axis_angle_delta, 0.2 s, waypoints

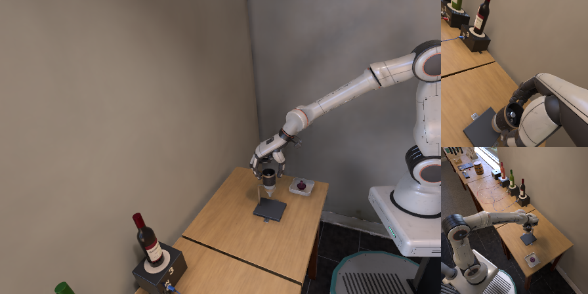R 606 -121 224, -1 -1 -100, 100 -8 0, 65, tips 21 23 177, 34 109 179, 8 110 178, -14 57 94, -30 56 84. Base. Camera 616 761 880, 18 -86 -48, -98 -12 -16

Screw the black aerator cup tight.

position: 0.1 0.0 0.0; rotation: 0.05 -0.02 1.00 9.2; gripper: 6.5; thumb: 0.0 0.0 0.0; index: 0.0 0.0 0.0; middle: 0.0 0.0 0.0; ring: 0.0 0.0 0.0; little: 0.0 0.0 0.0
base: 0.0 0.0 0.0
